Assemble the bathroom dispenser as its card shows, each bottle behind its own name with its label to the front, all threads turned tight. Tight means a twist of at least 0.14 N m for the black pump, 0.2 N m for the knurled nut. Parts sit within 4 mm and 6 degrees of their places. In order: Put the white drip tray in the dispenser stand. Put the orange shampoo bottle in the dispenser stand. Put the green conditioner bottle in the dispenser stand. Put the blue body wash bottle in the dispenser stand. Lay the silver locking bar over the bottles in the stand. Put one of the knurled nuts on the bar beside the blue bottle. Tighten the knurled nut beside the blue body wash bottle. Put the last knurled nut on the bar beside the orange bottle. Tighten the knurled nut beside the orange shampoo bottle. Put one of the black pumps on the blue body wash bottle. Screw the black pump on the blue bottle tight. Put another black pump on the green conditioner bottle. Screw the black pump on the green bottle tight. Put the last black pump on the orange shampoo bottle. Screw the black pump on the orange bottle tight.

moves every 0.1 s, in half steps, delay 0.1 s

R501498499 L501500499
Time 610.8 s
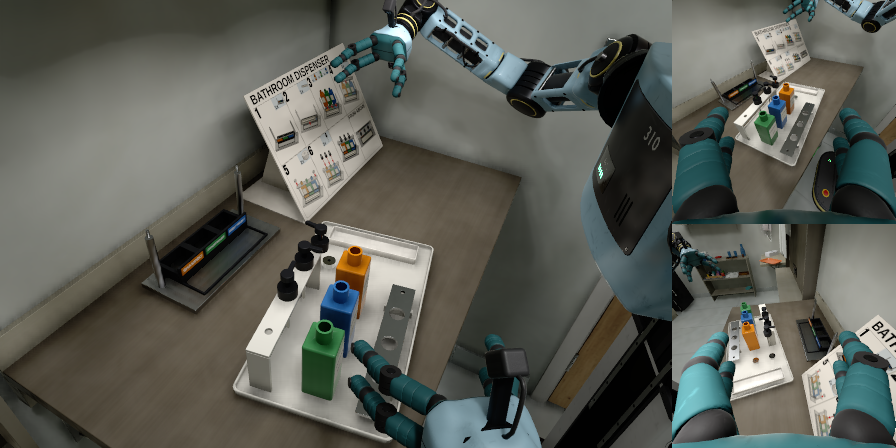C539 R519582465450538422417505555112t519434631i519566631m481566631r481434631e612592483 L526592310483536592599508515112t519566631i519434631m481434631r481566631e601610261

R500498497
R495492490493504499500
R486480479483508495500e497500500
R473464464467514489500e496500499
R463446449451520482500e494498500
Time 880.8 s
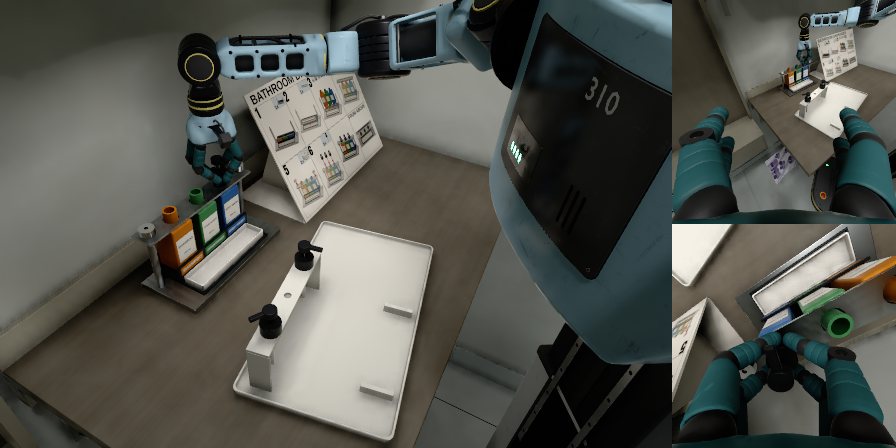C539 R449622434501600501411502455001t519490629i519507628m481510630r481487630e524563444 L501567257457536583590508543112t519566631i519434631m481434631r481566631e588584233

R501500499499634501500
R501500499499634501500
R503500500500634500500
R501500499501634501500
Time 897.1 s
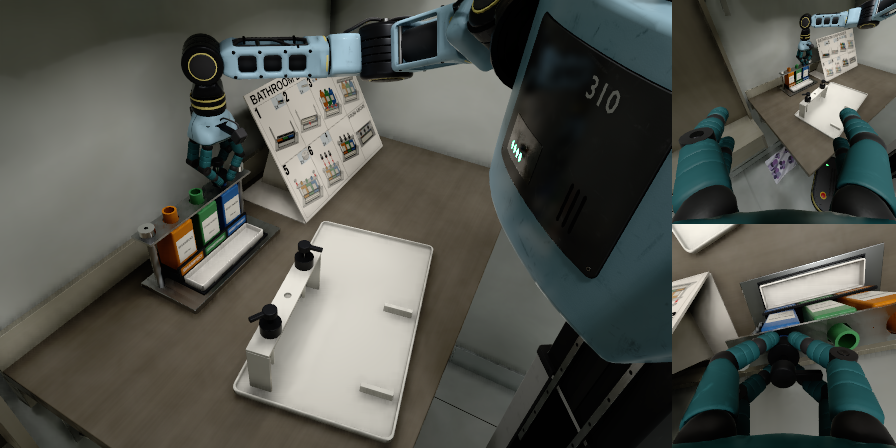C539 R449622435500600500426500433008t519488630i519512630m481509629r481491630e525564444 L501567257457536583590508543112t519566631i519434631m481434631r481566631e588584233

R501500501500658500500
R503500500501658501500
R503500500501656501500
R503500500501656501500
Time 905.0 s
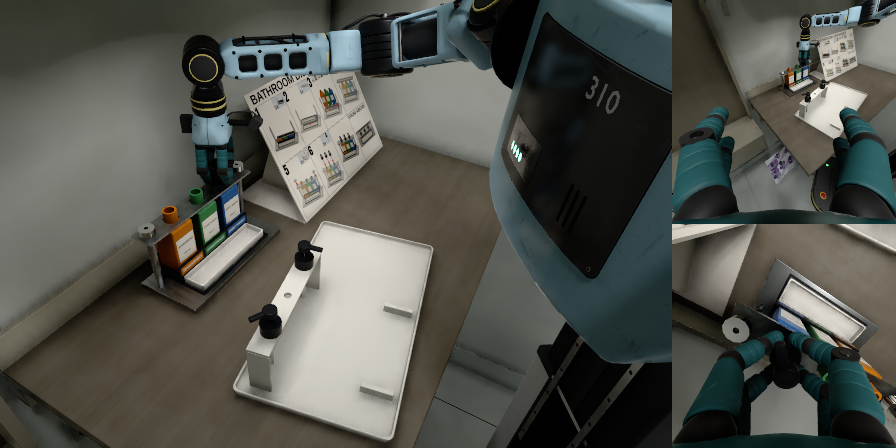C539 R449623435500600500494500400005t520492631i519513630m481510631r481492630e525563445 L501567257457536583590508543112t519566631i519434631m481434631r481566631e588584233

R503500500500580500500
R503500500500556500500
R501500499500546500500
R501500499500542500500
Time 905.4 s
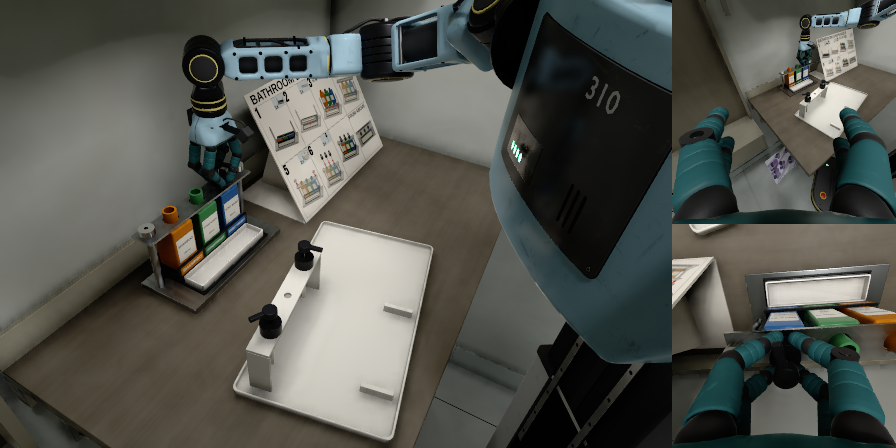C539 R449623435500600500445500417004t520492631i519512630m481510631r481492630e525564444 L501567257457536583590508543112t519566631i519434631m481434631r481566631e588584233

R501500499500542500500
R501500499500542500500
R501500501500540500500
R501500501500530500500
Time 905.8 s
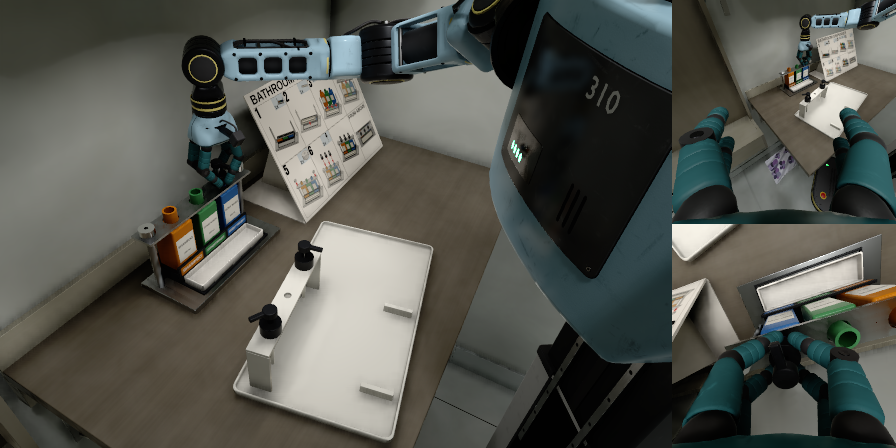C539 R449623435500600500427500432004t520492631i519512630m481510631r481492630e525565444 L501567257457536583590508543112t519566631i519434631m481434631r481566631e588584233

hold
hold
Ri500486493r500514493
hold
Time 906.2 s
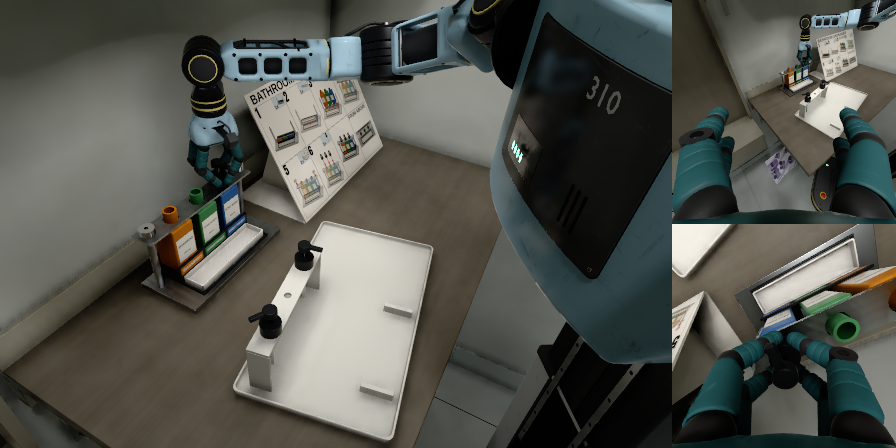C539 R449623435500600500419500441003t520491631i519511630m481510632r481493629e525565444 L501567257457536583590508543112t519566631i519434631m481434631r481566631e588584233

hold
Rt499507497i500493497m500489495r500507497
R501500499t500501500i500500501m500501500r500501500
Rt500498500i500502500m500502500r500498500
R501500499t500496500i500504500m500503500r500496500
Rt500489499i500511500m500510499r500488500
Rt499487499i500516501m500511499r500485501
Rt499491499i500518501r500482501
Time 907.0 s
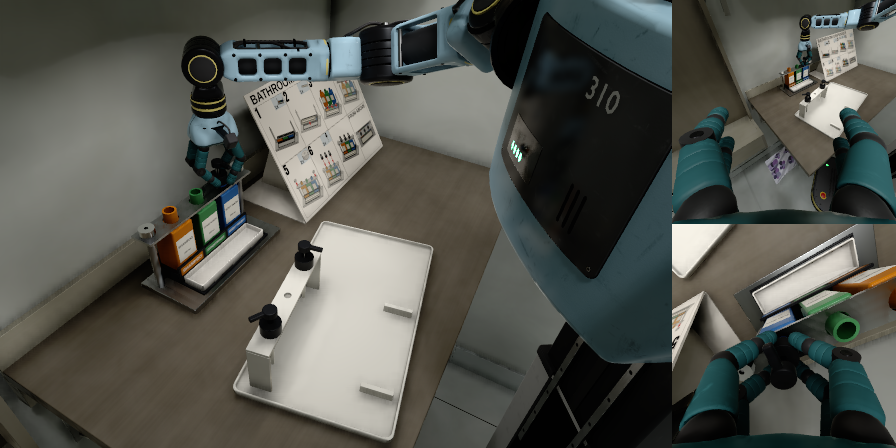C539 R449623435500600500419500441017t520483631i519516630m481517632r481488629e525565444 L501567257457536583590508543112t519566631i519434631m481434631r481566631e588584233

Rt499497500i500506501m500503500r500490501
Rt500501501i500498501m500499500r500498501
Ri500495500r500502500
Rt500501500i500496500m500499500r500503500
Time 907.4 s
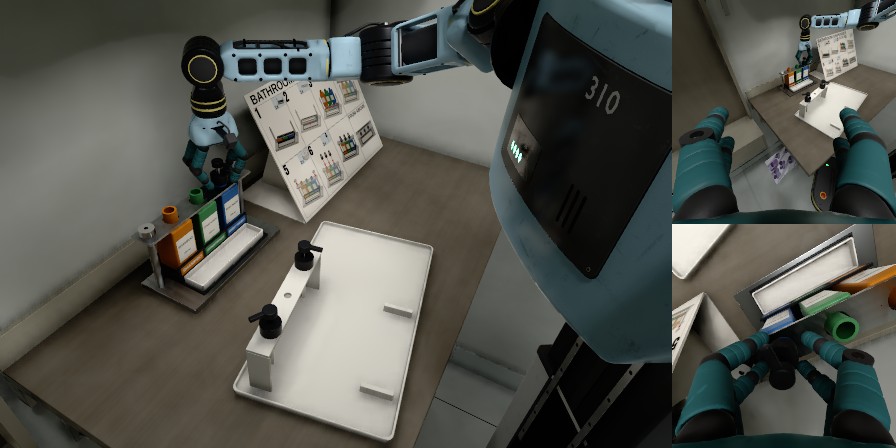C539 R449623434500600500419500442031t519477631i519525631m481522631r481476631e525565444 L501567257457536583590508543112t519566631i519434631m481434631r481566631e588584233

Rr500502500
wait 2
R503496500500478500500
R503492500500458500500
R503476500500460500500
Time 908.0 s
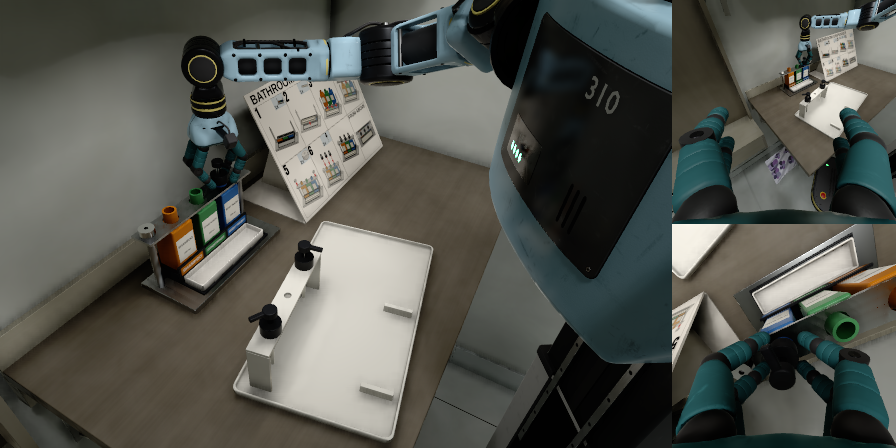C539 R449623434500600500420500440028t519478631i519522631m481522631r481478631e525565444 L501567257457536583590508543112t519566631i519434631m481434631r481566631e588584233

R503458500
R501438501
R503430500
R503444500
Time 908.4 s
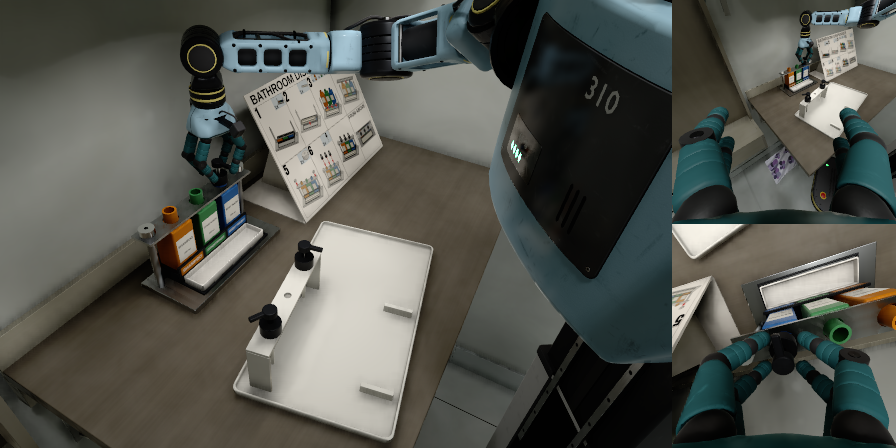C539 R449618435500600500431500427028t519478631i519522631m481522631r481478631e525563445 L501567257457536583590508543112t519566631i519434631m481434631r481566631e588584233

hold
hold
R501496499
hold
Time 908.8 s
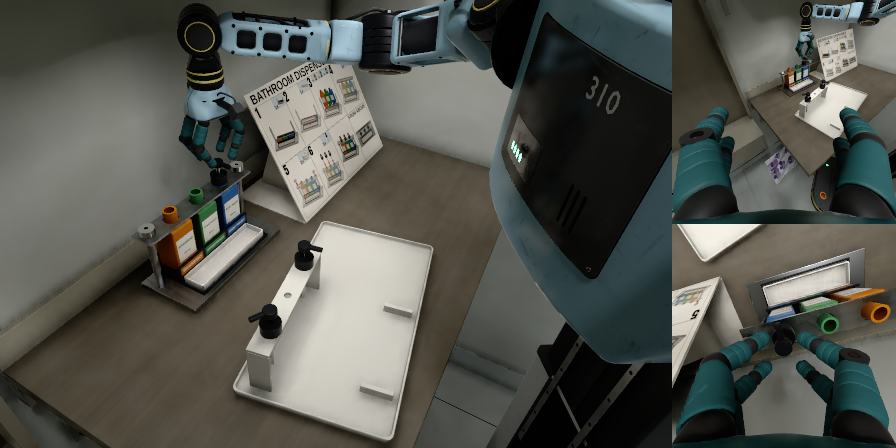C539 R449611435500600500432500427028t519478631i519522631m481522631r481478631e524561446 L501567257457536583590508543112t519566631i519434631m481434631r481566631e588584233

hold
R510490493500504500500t500499500i500501500m500501500r500499500
R518484481500510500500
R530476459500520500500
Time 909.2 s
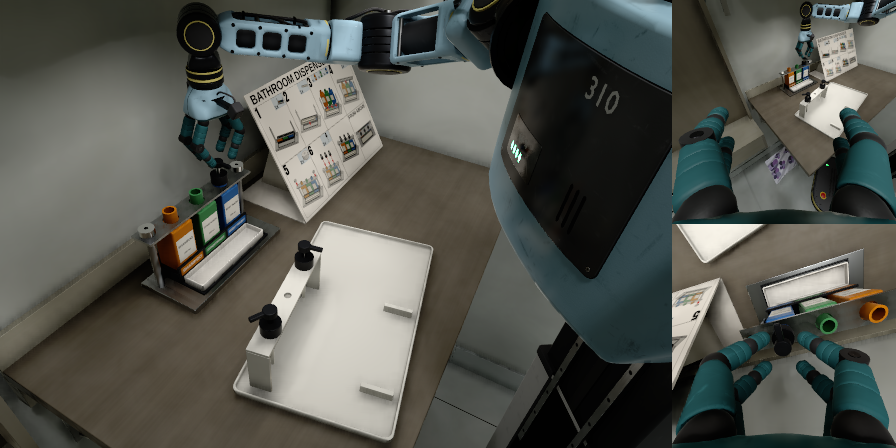C539 R449610434500600500431500428028t519478631i519522631m481522631r481478631e524561446 L501567257457536583590508543112t519566631i519434631m481434631r481566631e588584233

R540474436500534500500m500501500r500499500
R546476409500552500500e513502507
R551484389500568500500e506514497
R549492376499578501500
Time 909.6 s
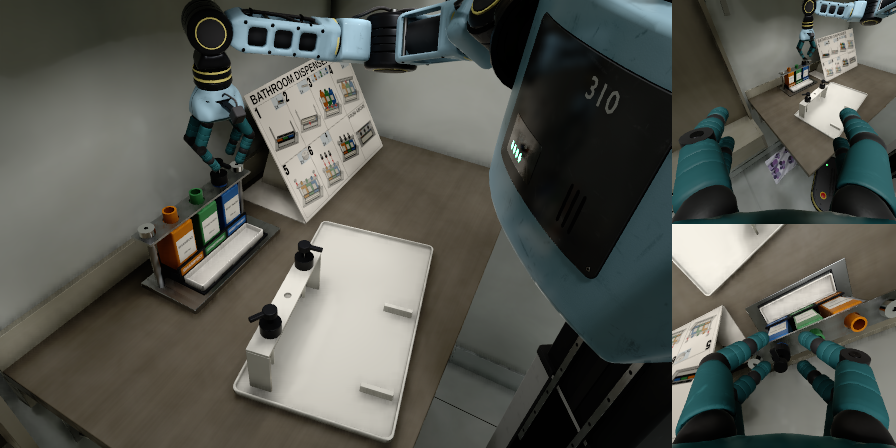C539 R455606423500600501417500444029t519477631i519523631m481523631r481477631e527561447 L501567257457536583590508543112t519566631i519434631m481434631r481566631e588584233

R549494374499586501500
R548494378497588500500e482522478
R548494384497590500500e475508480
R547494385499590499500e470502480
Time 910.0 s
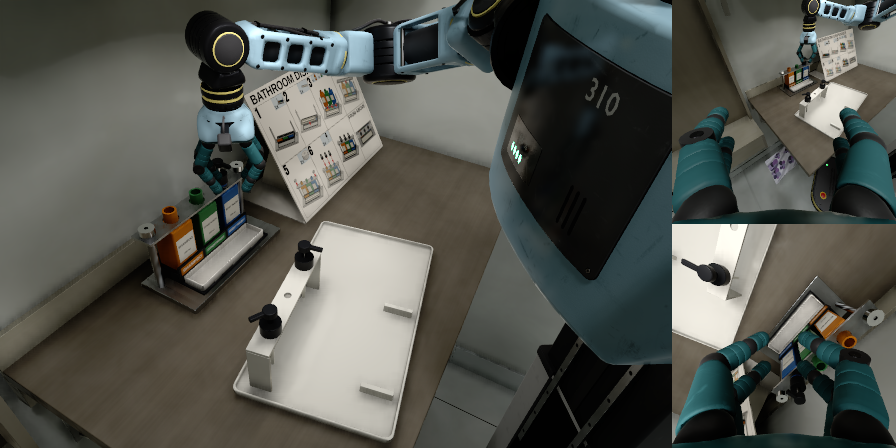C539 R463605403499600501401499488029t519477631i519523631m481523631r481477631e526565445 L501567257457536583590508543112t519566631i519434631m481434631r481566631e588585233

R547494388499590499500e462498476
R547494385497590500500e458502469
R548494381497590500500e452502464
R549494374497588500500e444500454
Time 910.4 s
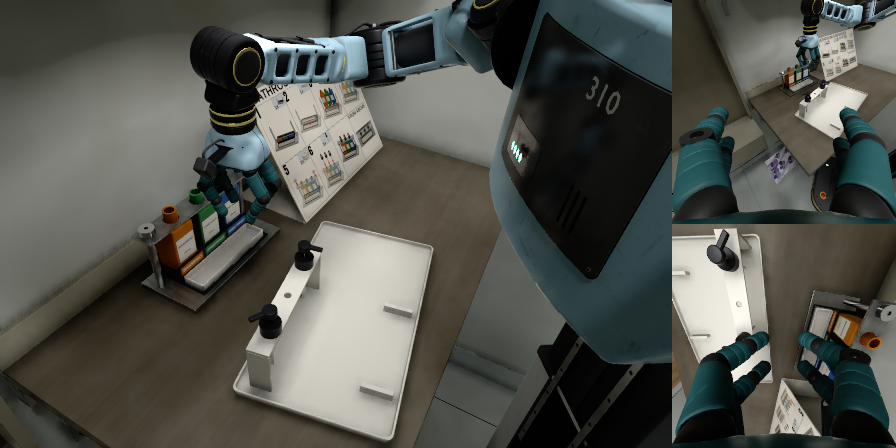C539 R470605384500600501407500537029t519477631i519523631m481523631r481477631e521565441 L501567257457536583590508543112t519566631i519434631m481434631r481566631e588584233

R550494372497584500500e436494443
R548494381499572501500e437488444
R543494395499558501500e441482446
R535496418499540499500e452480455
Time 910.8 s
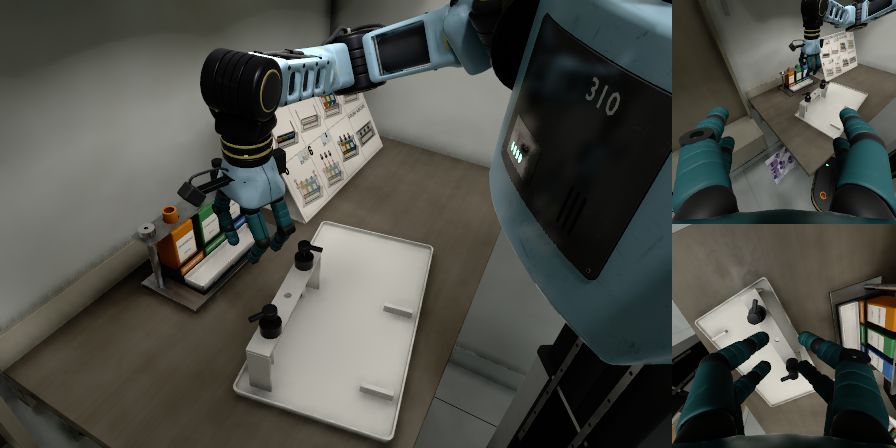C539 R478604364500600501433499574029t519477631i519523631m481523631r481477631e511565433 L501567257457536583590508543112t519566631i519434631m481434631r481566631e588584233

R526496442499526499500e466488466
R516498468499514499500
hold
hold
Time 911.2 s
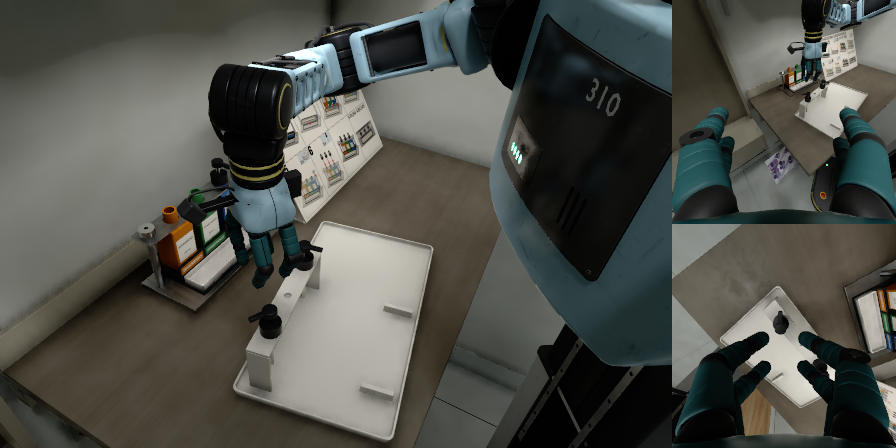C539 R481603355500600500445500584029t519477631i519523631m481523631r481477631e504563426 L501567257457536583590508543112t519566631i519434631m481434631r481566631e588585233

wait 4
R500500503
hold
hold
R503500503
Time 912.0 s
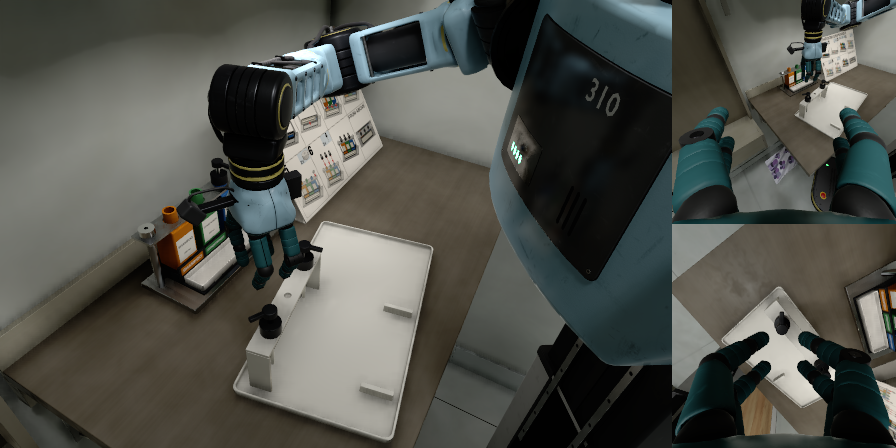C539 R481603354500600500445500584029t519477631i519523631m481523631r481477631e504563426 L501567257457536583590508543112t519566631i519434631m481434631r481566631e588585233

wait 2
R501504501 L503504503
R501516501e500516500 L503516503e500516500
R501534501e500534500 L501534501e500534500
R501552501e501550501 L501552501e500550500
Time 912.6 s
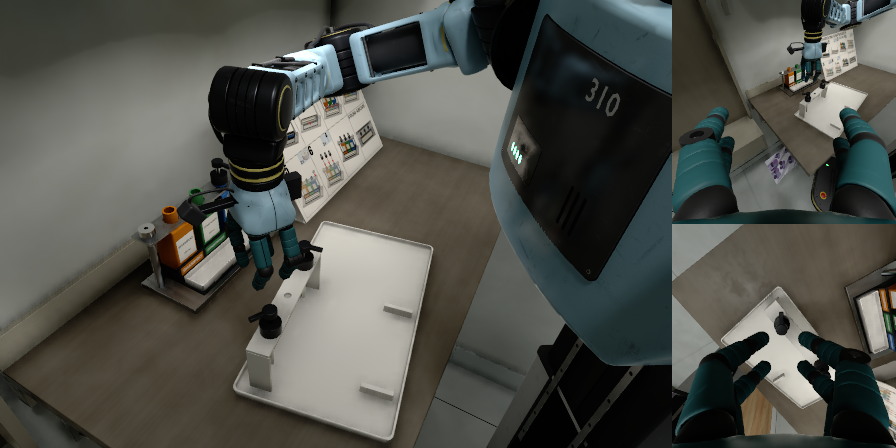C539 R481604355500600500445500584029t519477631i519523631m481523631r481477631e504563426 L501568257457536583590508543112t519566631i519434631m481434631r481566631e588585233

R501562501e501558501 L501562501e500556503
R501564501e501558501 L501564501e502558504
R503554503e500554500 L503554503e500554500
R503538503e497546500 L503536503e495546493
